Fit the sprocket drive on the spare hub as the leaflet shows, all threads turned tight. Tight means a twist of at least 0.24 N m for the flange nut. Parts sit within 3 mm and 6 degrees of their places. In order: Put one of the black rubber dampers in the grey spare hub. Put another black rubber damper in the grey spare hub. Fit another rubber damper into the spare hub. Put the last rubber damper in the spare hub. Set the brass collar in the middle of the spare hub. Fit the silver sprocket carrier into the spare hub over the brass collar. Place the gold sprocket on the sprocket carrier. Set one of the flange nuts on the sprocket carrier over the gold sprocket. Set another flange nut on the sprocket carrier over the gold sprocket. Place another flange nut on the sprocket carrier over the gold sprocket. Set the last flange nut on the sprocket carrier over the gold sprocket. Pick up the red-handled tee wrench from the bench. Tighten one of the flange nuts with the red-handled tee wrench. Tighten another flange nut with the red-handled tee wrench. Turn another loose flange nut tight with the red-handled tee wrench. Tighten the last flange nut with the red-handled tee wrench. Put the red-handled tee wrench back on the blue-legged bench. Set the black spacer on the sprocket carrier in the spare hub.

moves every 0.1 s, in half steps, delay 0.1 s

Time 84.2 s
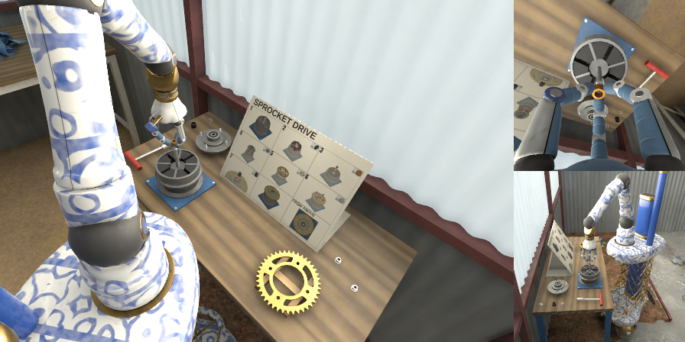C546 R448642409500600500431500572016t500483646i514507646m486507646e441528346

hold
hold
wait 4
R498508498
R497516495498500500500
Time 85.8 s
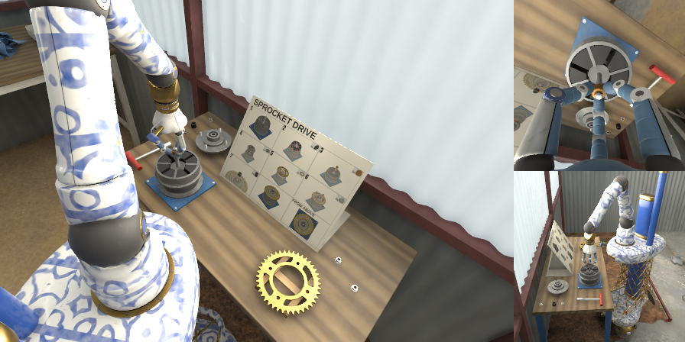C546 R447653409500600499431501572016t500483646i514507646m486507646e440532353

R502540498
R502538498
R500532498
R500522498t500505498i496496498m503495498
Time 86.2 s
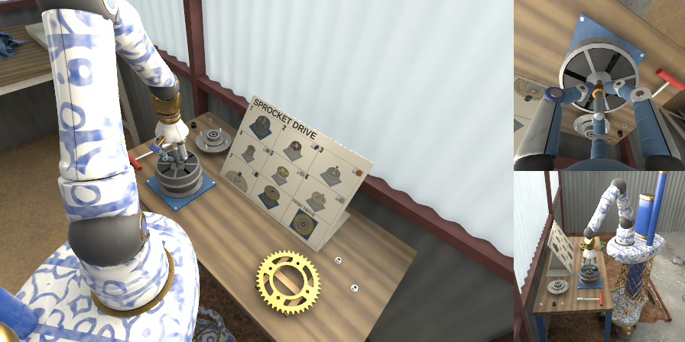C546 R447661408500600499431501572016t500483646i514507646m486507646e440535358

R500512498
hold
hold
hold
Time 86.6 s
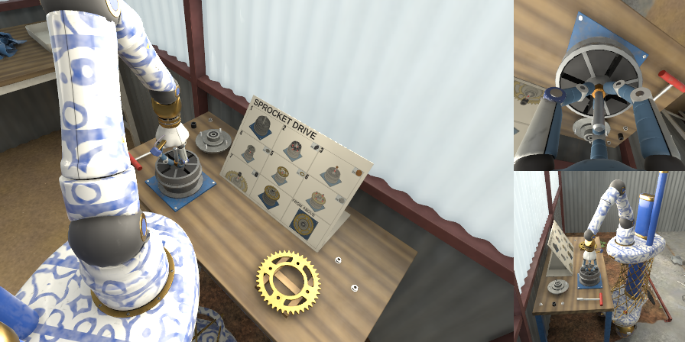C546 R447662408500600499431501572017t500483646i514508646m486507646e440535359

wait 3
Rt500503499i498498499m502498499
Rt500499500i500499500m501500500
Ri501500500m499500500
Rt500498500i502501500m498501500
Rt500498500i502501500m498501500
Rt500497500i503501500m497501500
Rt500498500m497502500
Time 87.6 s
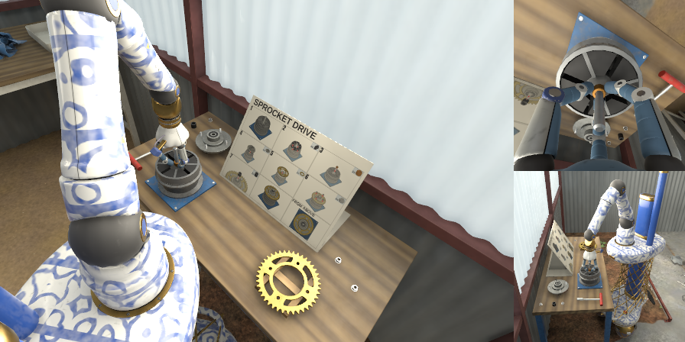C546 R447662408500600499431501572021t500481646i516509646m484508646e440535359

Rt500498500i502502500
Ri502502500m498502500
hold
Rt500499500
hold
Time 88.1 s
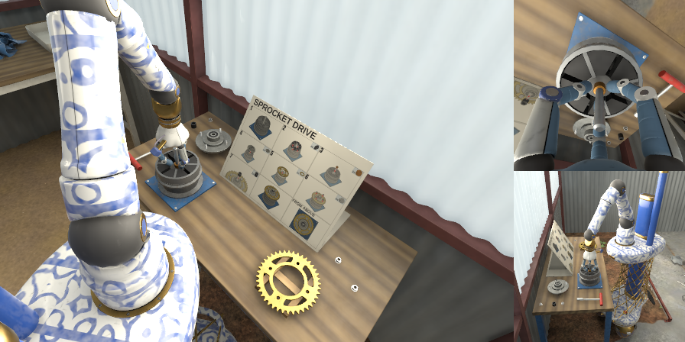C546 R447662408500600499431501572028t500478646i519511646m481511646e440535359

hold
R500480500t500494501i507504501m495503500
R500458500502500500500t500488501i513508501m490506500
R502434500510500500500t500483500i515509500m486509500
R504418501520500499500t500486500i512507500m487508500
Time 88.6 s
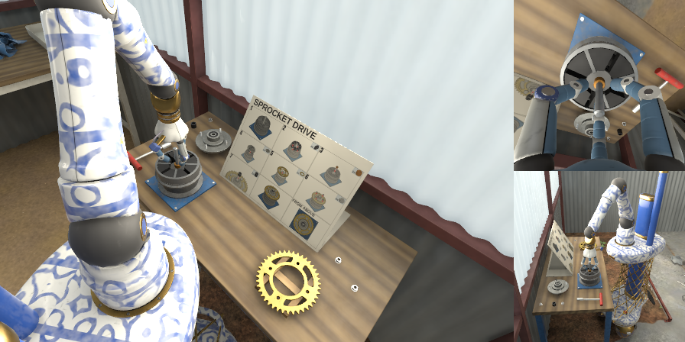C546 R447654408500600502431499572049t500467647i529517647m473515647e441531352

R509410505531500499500
R517418511536500500500i503502500m496502500
R523452520535498497500
R528486529531498497500
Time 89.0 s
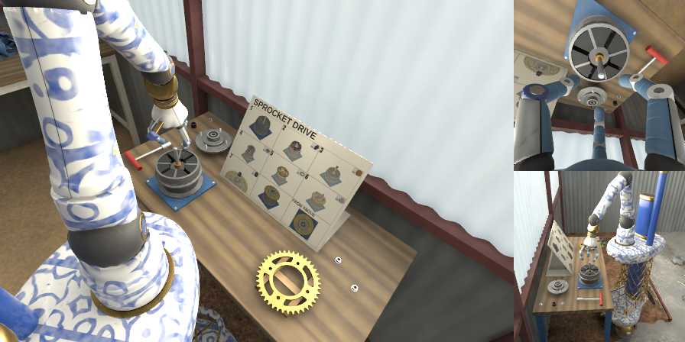C546 R451639411501597526430482569066t500459647i535520647m465520647e444524335

R531514537527498494500
R533528546525500494500
R538536569521500493500
R543538590513500494500
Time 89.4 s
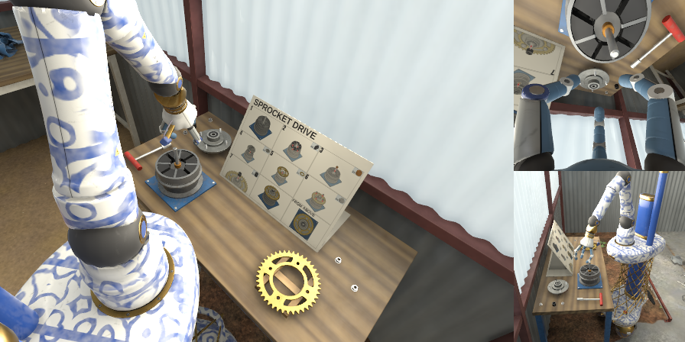C546 R458643422505590543429473565066t500459647i535521647m465520647e446526342

R541536601494498497500
R535530603478498501500
R530526596467498503500e492572604
R527522589461498504500e496586605
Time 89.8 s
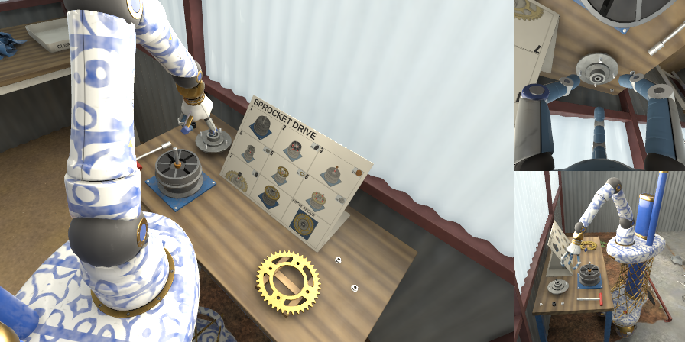C546 R466650443504595531428482567066t500459647i535521647m465520647e448538363

R525522585459498506500
R526528579463500504500
R519546560471500504500
R509558536481500503500
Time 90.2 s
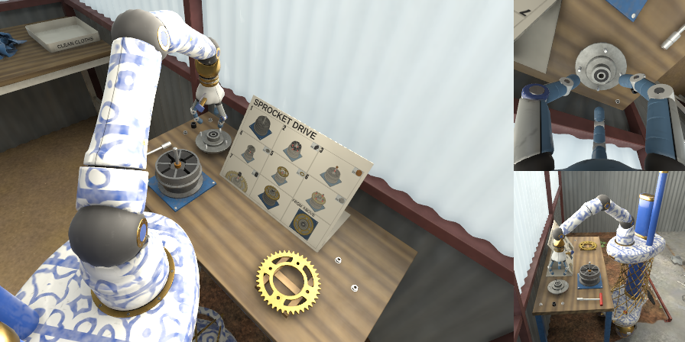C546 R471657458501600503428499569066t500459647i535521647m465520647e451562383

R503552517
R501538504
R500520500
hold
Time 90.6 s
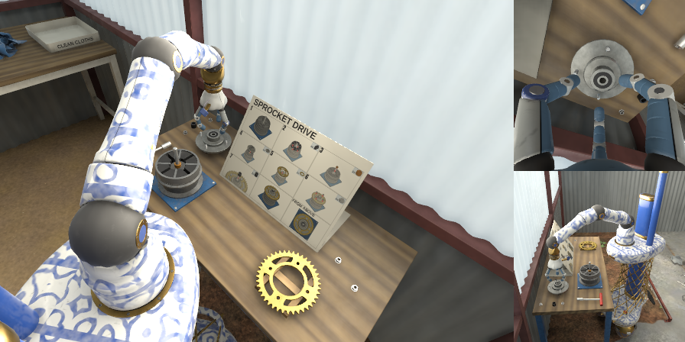C546 R471666460500600500428500569066t500459647i535521647m465520647e453570387

hold
hold
hold
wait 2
R496514501
